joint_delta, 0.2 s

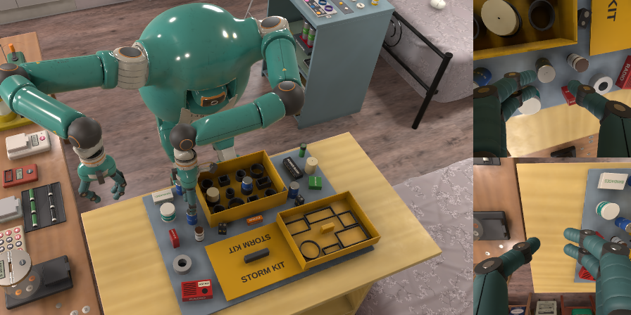R joints 127 109 -85 116 107 -92 -59, 427 -393 911, 2 0 -100, -5 100 0, 29, tips 0 -24 146, 12 23 146, -12 23 146. L joints 128 14 -82 81 -95 82 85, 461 -175 806, 20 -3 -98, 96 -17 21, 39, tips 0 29 146, 12 -28 147, -12 -28 147. Torso joints 335. Base. Camera 1184 -361 1893, -59 26 -76, 37 93 3

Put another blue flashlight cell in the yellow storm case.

R500500500500500500500501t500500500i500501501m500501501 L492498494500493493502499t500499500i500500500m500501500 B500500500
